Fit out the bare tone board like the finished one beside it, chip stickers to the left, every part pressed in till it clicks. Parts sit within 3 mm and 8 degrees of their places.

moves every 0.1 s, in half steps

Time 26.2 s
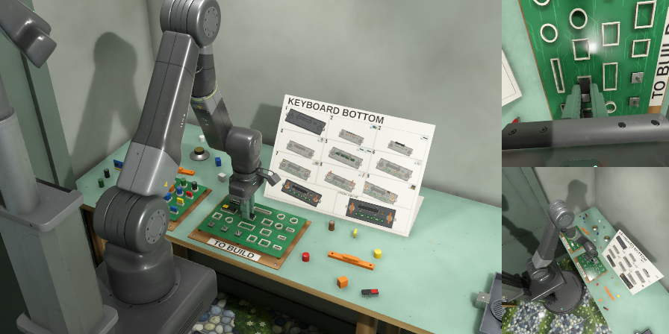C535 R492756559501600501452501412014e466609544

R498500499499500502510
R498498499499500502509
hold
hold
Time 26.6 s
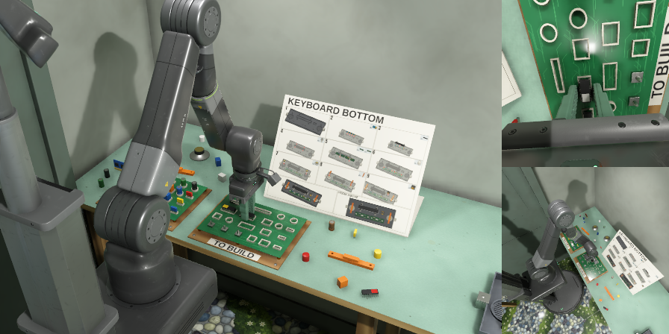C535 R492756560500600500452500412024e466609544

hold
hold
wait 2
R500480497500500500505
R504458493500498500500
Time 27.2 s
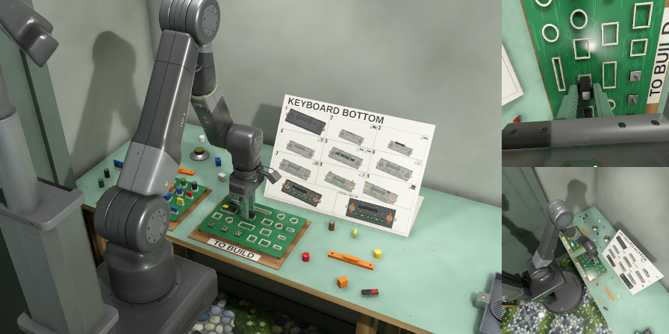C535 R492753559500600500452500412023e465608543

R525442471501494498500
R550440448500490500500
R570456428500486500500
R581478419500484500500
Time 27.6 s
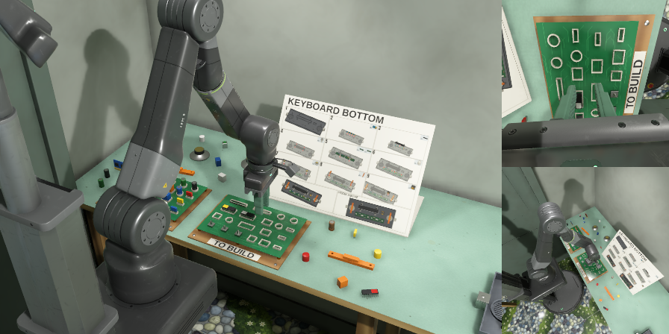C535 R504742547500600500460500408028e467600529

R585492415500482500500
R586498416498482499500
R585500415498480499500
R585500415498480499500
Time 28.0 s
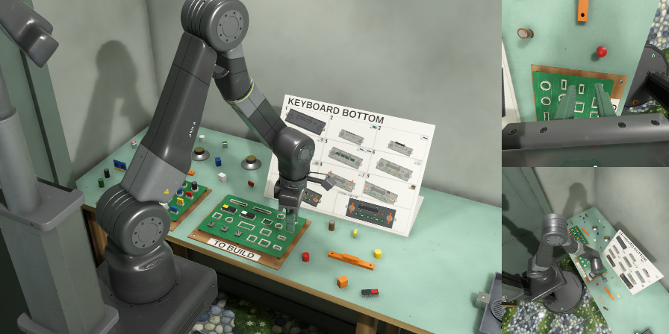C535 R522742529500600501473500404028e479601519

R586500413498480499500
R586500413498478499500
R585500415498480499500
R585502415498480499500
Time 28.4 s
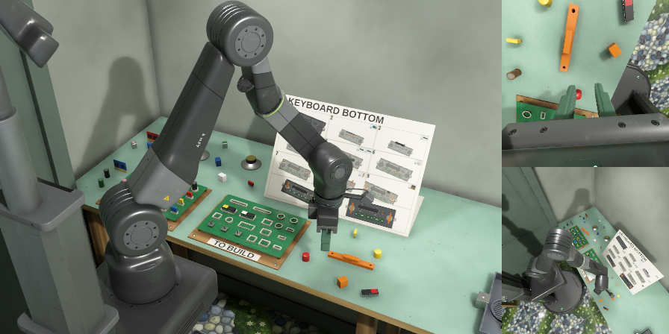C535 R541741511500600500488500401028e491604508

R585504415500482500500
R583506416500484500500
R577518424498486499500
R565528434500488497500
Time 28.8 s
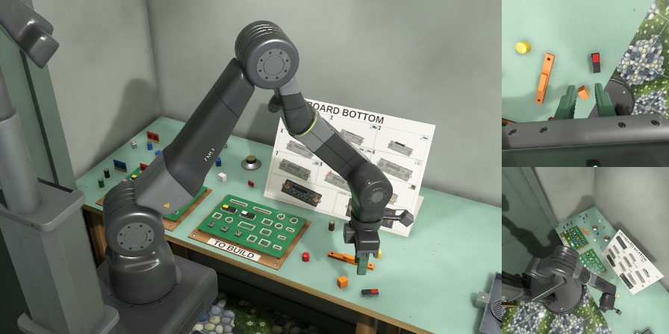C535 R559745493499600500500500400028e503610498

R539532457500492497500
R517530480498494499500
R504516495
R500504500
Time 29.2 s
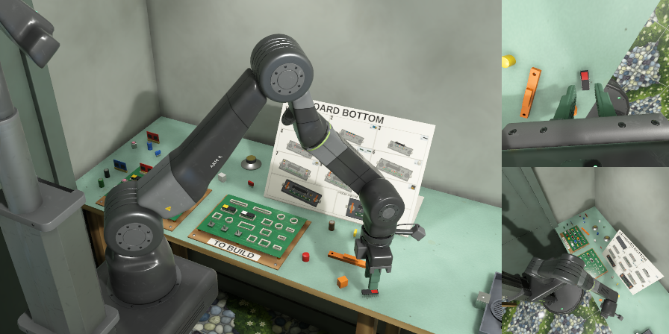C535 R563750489500600500504500400028e510616496

hold
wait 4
R496498502
hold
hold
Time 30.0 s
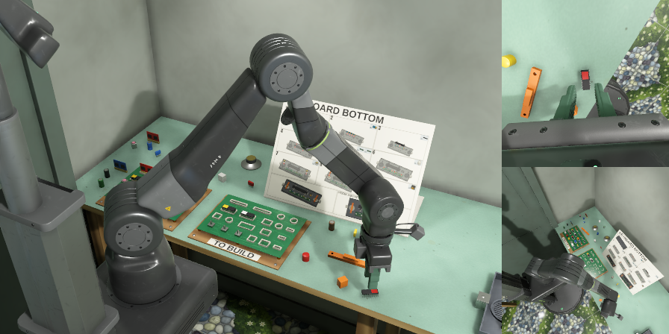C535 R563750489500600500504500400028e510615496

hold
R500514500
R501528498500502500500
R501536498
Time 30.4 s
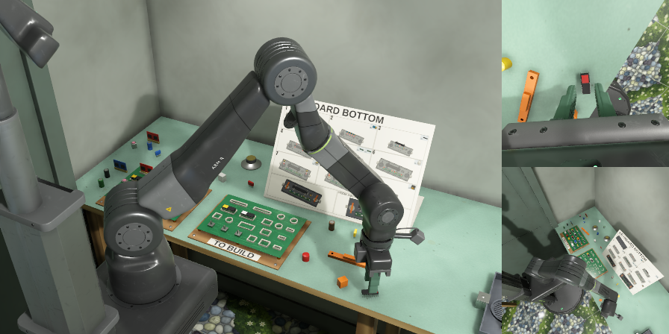C535 R564754489500600500503500400028e512618496

R498534499
R497524500
R497514500
hold
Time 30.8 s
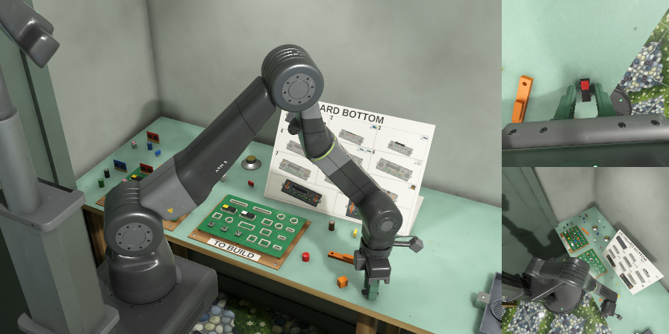C535 R564759489500600500503500400028e515621497

hold
R497498500500500500472
hold
hold
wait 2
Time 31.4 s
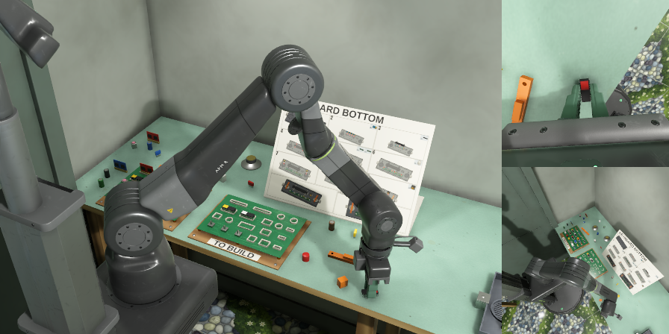C535 R563759489500600500503500400014e515621497

hold
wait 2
R498480499501498498500
R496456502501492498500
R478430516500470500500
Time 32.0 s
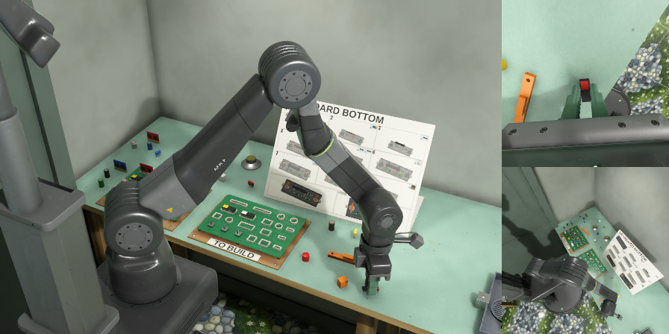C535 R563754490500600501505501400014e512618496

R458418533500448500500
R440434548500436500500
R425460559500430500500
R422482562499428502500
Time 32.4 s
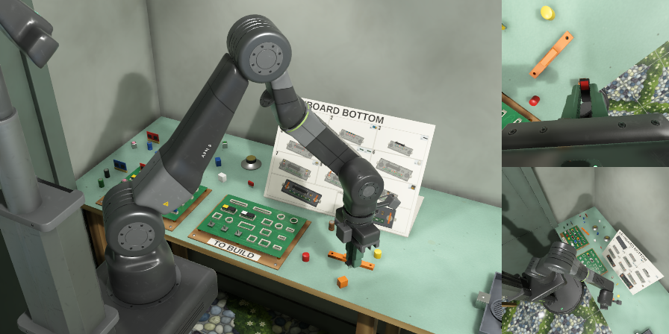C535 R551741499500600500549500413014e498606500

R424492561500428500500
R428498559500428500500
R429498558500428500500
R430500556502428501500
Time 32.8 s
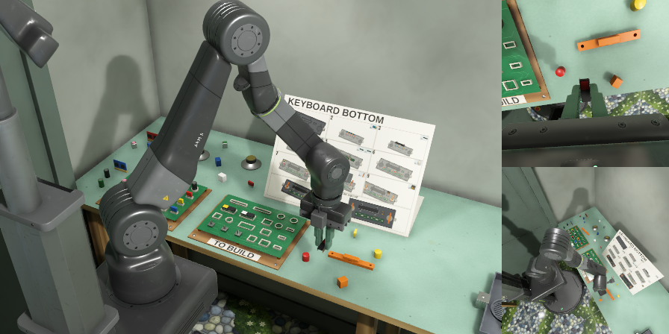C535 R536740512500600500587499451014e488602508

R432498555502428501500
R432498555500428500500
R430498556500428500500
R427500556500428500500
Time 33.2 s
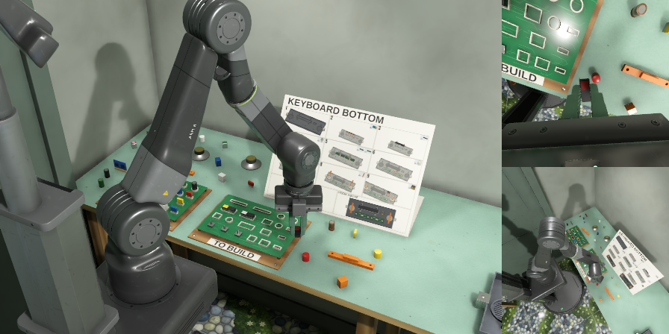C535 R521740525500600500600500504014e479599515

R429500558502428501500
R428500559502428501500
R424502561502430501500
R419510562500430500500
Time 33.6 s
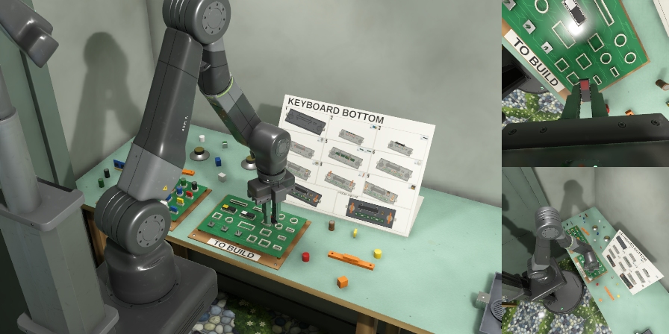C535 R505741538500600500583500555014e470598522

R421522564500434500500
R437538551502444501500
R458548533502458501500
R481542516502476501500
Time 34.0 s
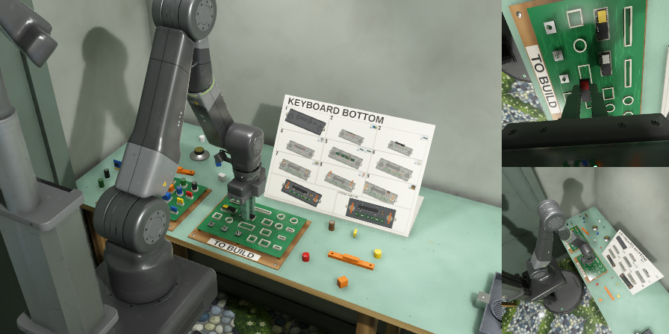C535 R491748549500600500553500585014e464602534

R493530505500490500500
R498514499500496500500
hold
hold
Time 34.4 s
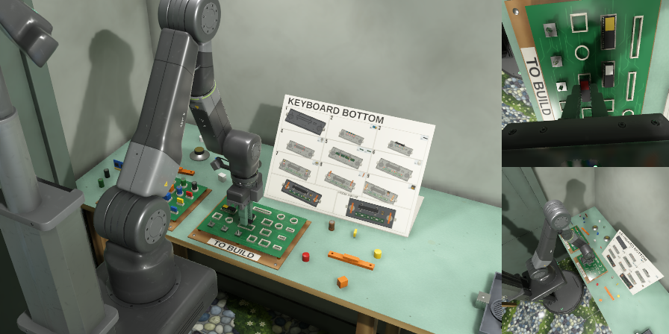C535 R491752549500600500548500588014e466605538

hold
hold
hold
R500500497
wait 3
R500504497
R498510499
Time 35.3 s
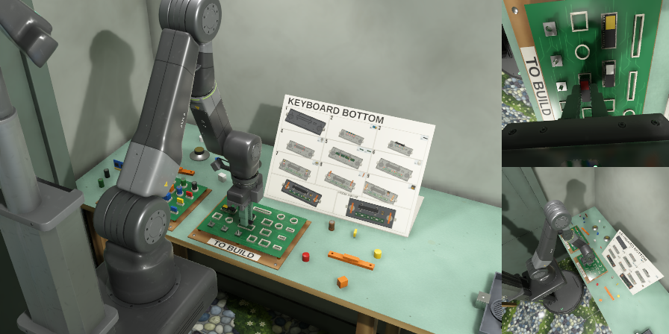C535 R491753549500600500548500588014e466605538

R498512499
R500510500
R500512500
R498514499
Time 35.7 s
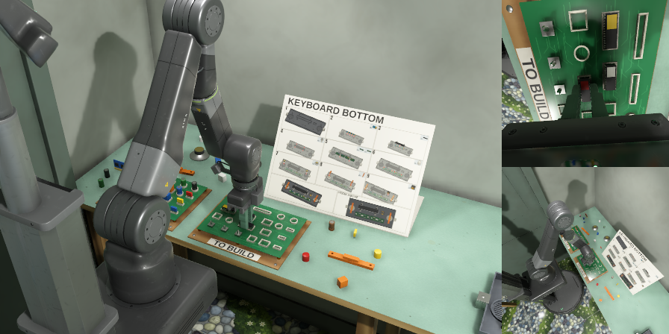C535 R491755549500600500548500588014e467607541

R500518497
R500524497
hold
hold
hold
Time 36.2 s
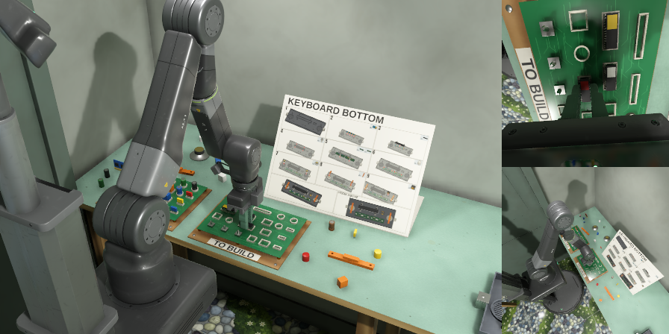C535 R491756549500600500548500588014e468608541

R500512497
R500500497500500500510
R500498497500500500509
hold
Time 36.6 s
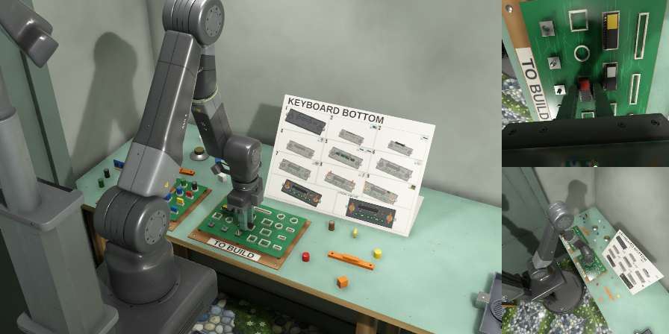C535 R491755549500600500548500588024e467608541

hold
hold
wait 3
R498478499500500500496
R499458507500502500500
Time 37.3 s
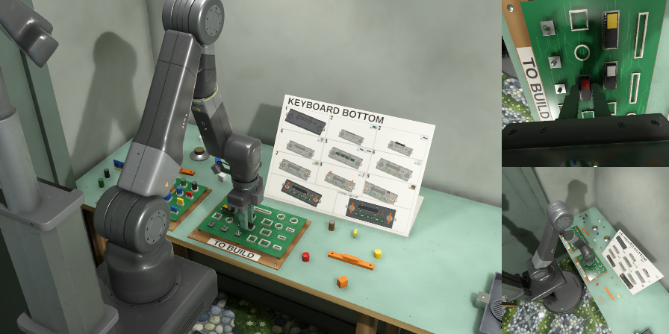C535 R491754549500600500548500588019e467606539

R501442538500506500500
R504440575500510500500
R504456602500512500500
R507480617500514500500
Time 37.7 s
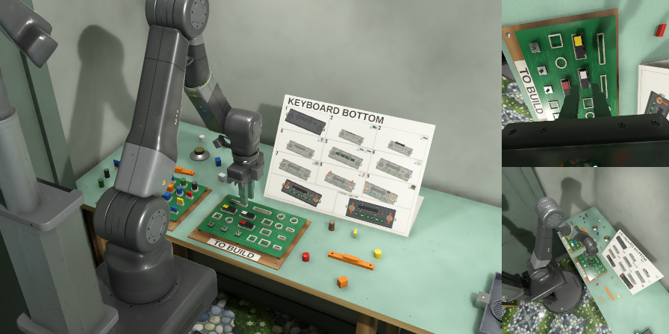C535 R492742563500600500554500584019e460601535

R507496623500516500500
R509504621500516500500
R508518610500514500500
R505528595502510501500
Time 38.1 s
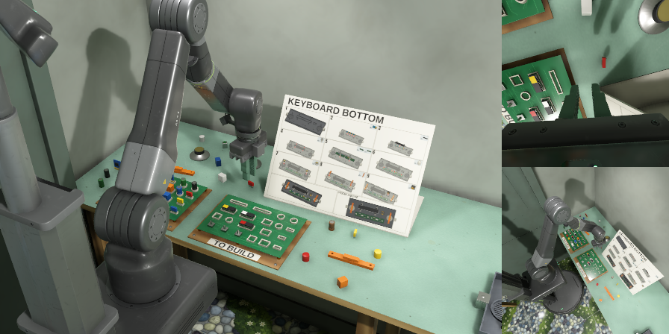C535 R493744590500600499563501577019e459610547

R503532561503506500500
R502530525503504500500
R500518506
hold
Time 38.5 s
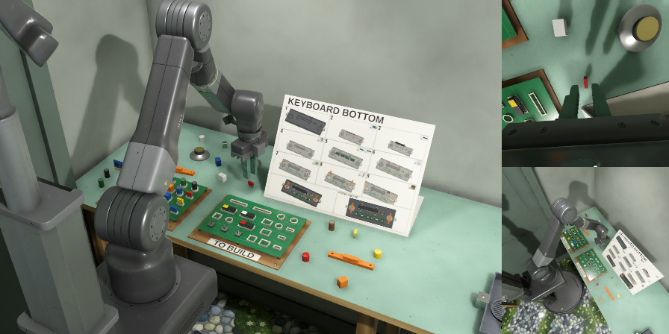C535 R494750598500600500566500575019e461616554

hold
hold
R500512497
R500526497500502500500
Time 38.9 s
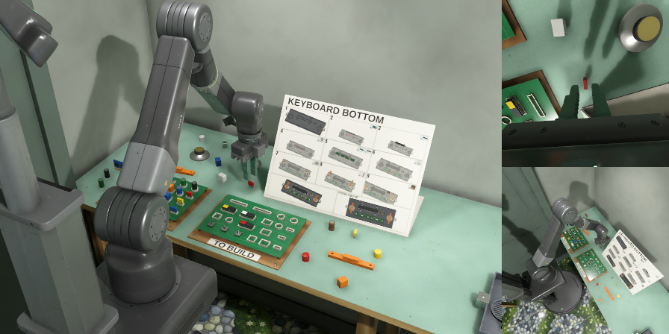C535 R494752598500600500566500575019e461617555

R500532497
R500530497
R500522497
R500512500
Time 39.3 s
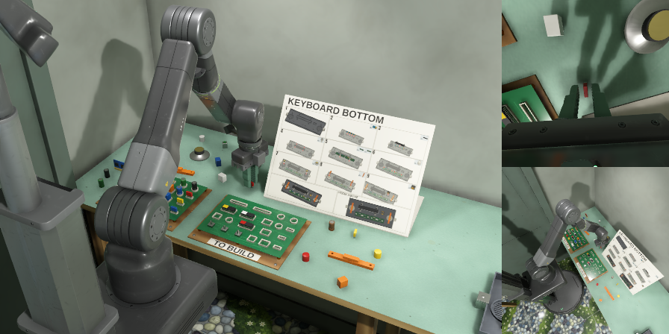C535 R494757598500600500566500575019e462621558

R500504500
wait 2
R500500497500500500481
hold
R498498499
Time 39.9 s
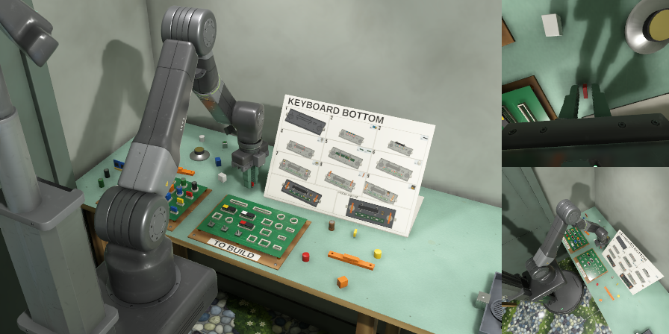C535 R494758598500600500566500575018e462622559

R498498499
hold
hold
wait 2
R500480497
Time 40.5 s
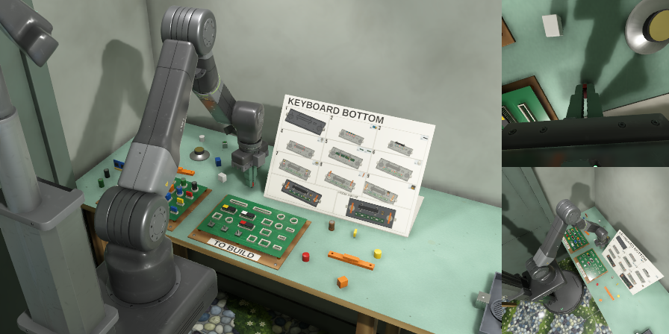C535 R494758598500600500566500575005e462621559

R500456494500498500500
R499430473500496500500
R502420449500494500500
R511434420500492500500
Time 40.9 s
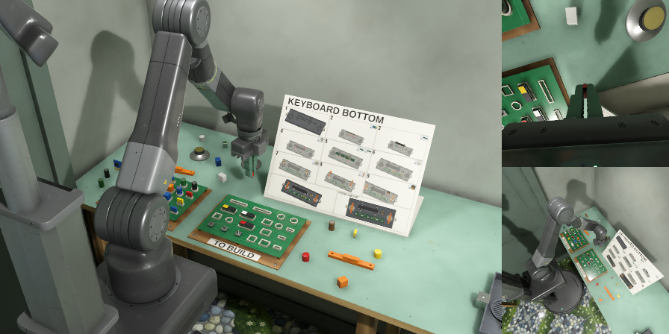C535 R494743591500600501564500577005e460611549

R523460401500490500500
R536482391500488500500
R548492393498488499500
R556498395498488499500
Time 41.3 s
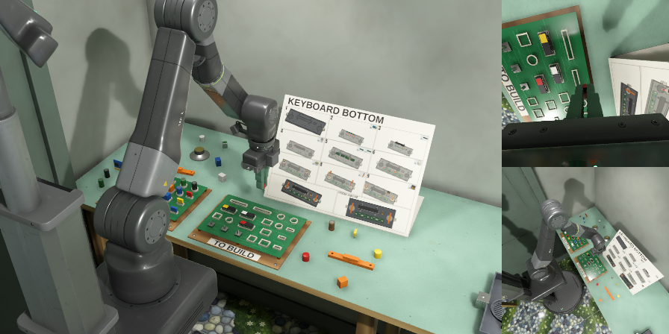C535 R503739568500600500557500582005e464603536

R561502399498488499500
R563512403500490500500
R560522412500492500500
R548536433498492499500
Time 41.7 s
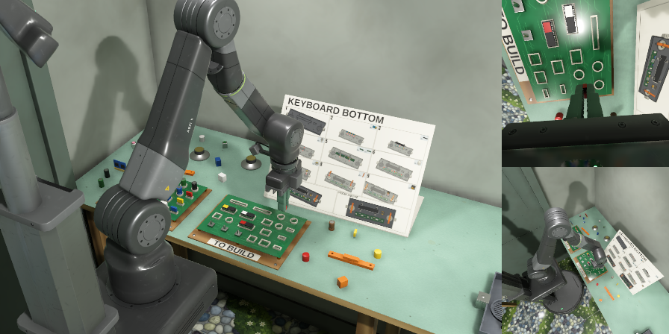C535 R517743548499600501551500586005e475603528

R531546455498494499500
R514540478
R504528493
R498512499
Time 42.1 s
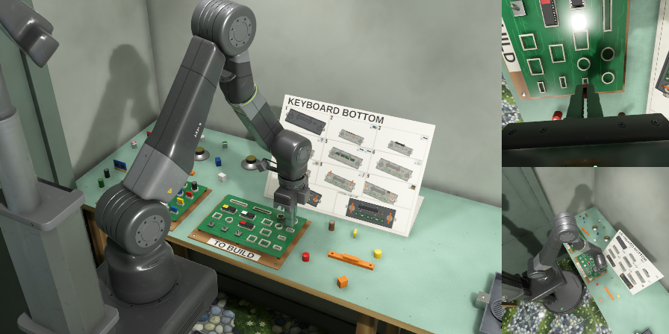C535 R520751544500600500549500587005e483608530

hold
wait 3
R497500500
hold
hold
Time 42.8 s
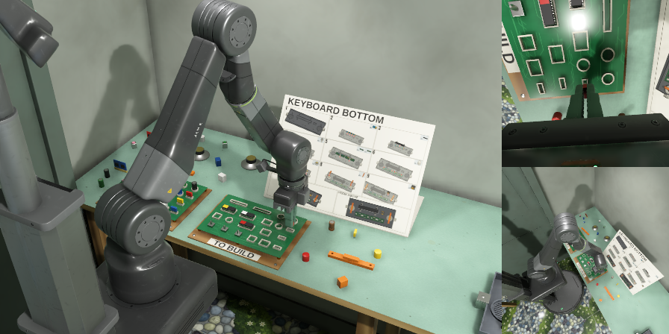C535 R520751544500600500549500587005e483608530

hold
R498502499
R498508499
R498512499
R498510499
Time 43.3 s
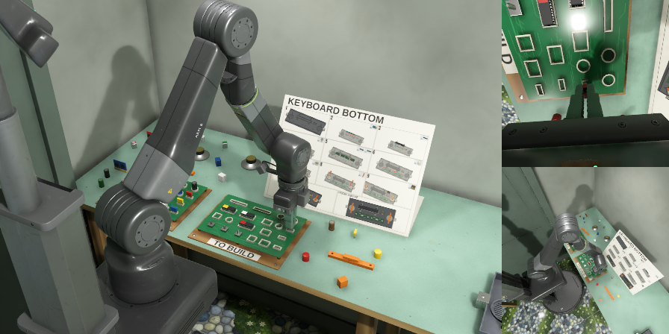C535 R520753544500600500549500587005e484610531

R498512499
R498514499
R498514499
R498518499
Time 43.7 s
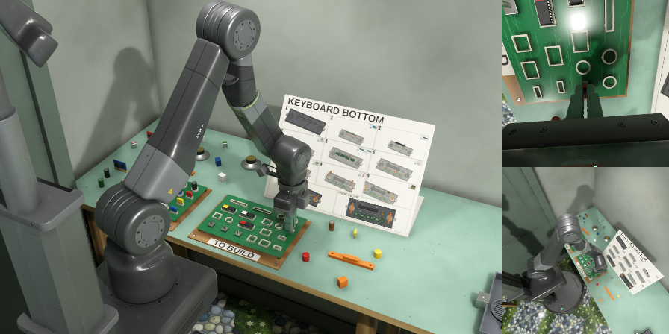C535 R520755544500600500549500587005e485611532

R498524499
R497530497
hold
hold
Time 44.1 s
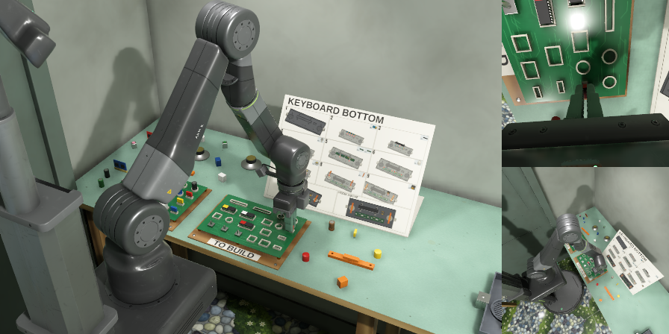C535 R520755544500600501549499587005e485611532

R498522499
R498514499
R498506499
R498500499500498500510
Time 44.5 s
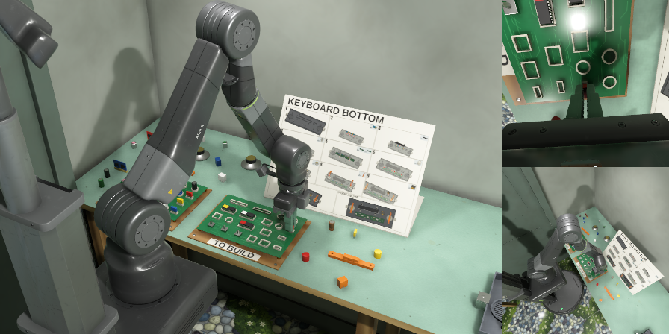C535 R520755544500600500549500587005e485611532

R498498499
hold
hold
hold
hold
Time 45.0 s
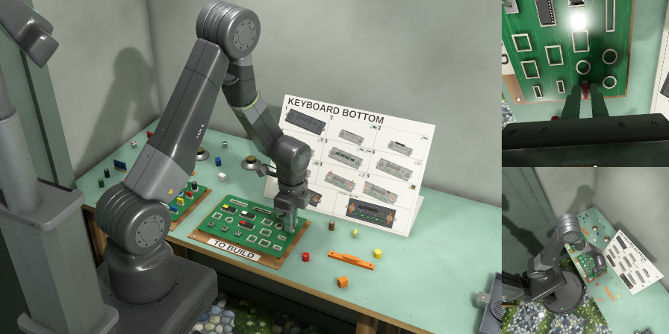C535 R520754544500600500548500588015e485611532

R498478499500504500504
R504458498500512500500
R530446496500534500500
R558448494500558500500
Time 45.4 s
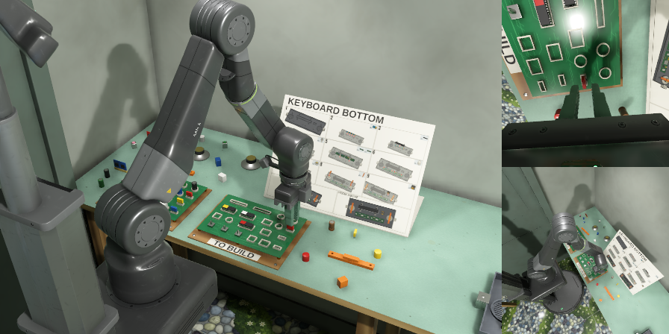C535 R523747544500600500559500581019e482607528

R572462493500570500500
R575480493500572500500
R575492493498572499500
R575498493498572499500
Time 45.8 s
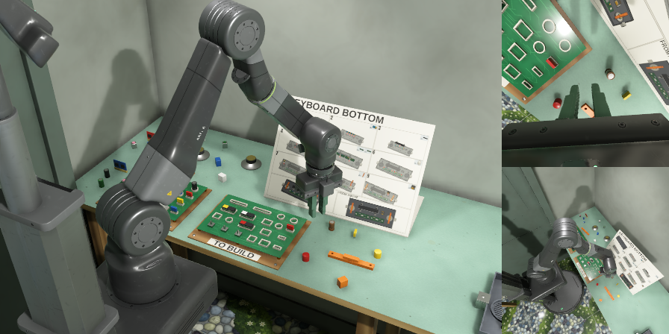C535 R539742543500600500592500540019e488608523

R573502495500572500500
R575506493500572500500
R573518492500568500500
R568528492501560498500
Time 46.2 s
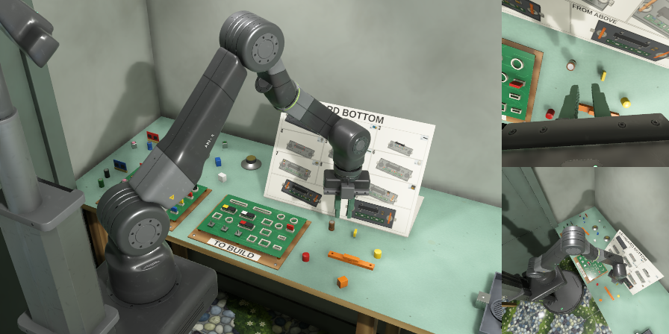C535 R556744541499600500599501487019e498615523

R545530497500544497500
R520528499498526499500
R504516498500512500500
hold
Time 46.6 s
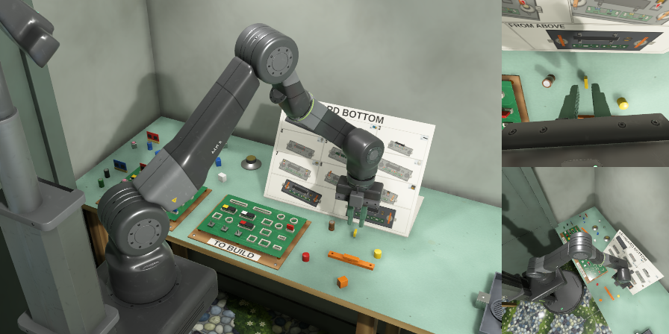C535 R562750541499600500593500464019e504621524

hold
R497498500
R497500500
R498512499
